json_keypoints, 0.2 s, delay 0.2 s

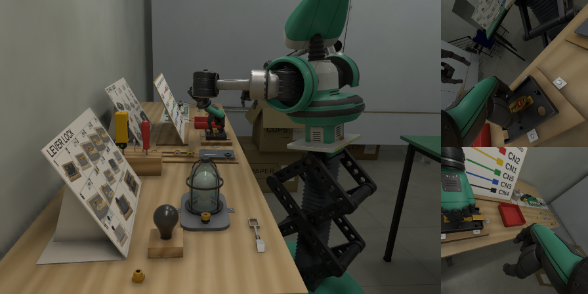R 462 -141 162, 1 0 -100, 100 0 1, 34, tips 15 13 125, 15 80 126, 6 44 74, -10 40 66, -21 39 59. L 516 47 52, 16 -15 -98, 71 71 1, 14, tips 16 -26 124, 15 -66 126, 7 -44 67, -10 -42 60, -22 -41 54. Base. Camera -545 1264 488, 61 -73 -31, -76 -65 4
{"right": {"points": [461.0, -141.1, 281.8, 435.2, -141.0, 161.5, 489.4, -140.9, 162.1], "thumb": [15.5, 12.7, 124.7], "index": [15.0, 79.8, 125.6], "middle": [6.1, 43.8, 74.0], "ring": [-9.6, 40.3, 66.0], "little": [-21.2, 38.7, 59.2]}, "left": {"points": [496.1, 65.1, 169.0, 527.7, 59.0, 52.1, 503.5, 35.0, 51.8], "thumb": [15.7, -25.9, 124.4], "index": [15.1, -65.6, 126.2], "middle": [6.8, -44.3, 67.4], "ring": [-9.8, -41.8, 60.1], "little": [-21.6, -40.6, 54.4]}, "base": [0.0, 0.0, 0.000]}

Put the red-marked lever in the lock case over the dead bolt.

{"right": {"points": [461.0, -141.1, 281.8, 435.1, -141.0, 161.5, 489.5, -141.0, 162.1], "thumb": [15.4, 12.8, 124.7], "index": [15.9, 80.5, 125.6], "middle": [6.1, 43.9, 74.1], "ring": [-9.7, 40.4, 65.4], "little": [-21.0, 38.7, 58.9]}, "left": {"points": [496.7, 65.9, 163.3, 523.1, 54.1, 46.4, 509.0, 39.8, 46.4], "thumb": [16.5, -31.7, 123.5], "index": [15.9, -59.1, 125.0], "middle": [6.8, -44.3, 67.6], "little": [-21.0, -40.6, 54.3]}, "base": [0.0, -0.2, -0.001]}
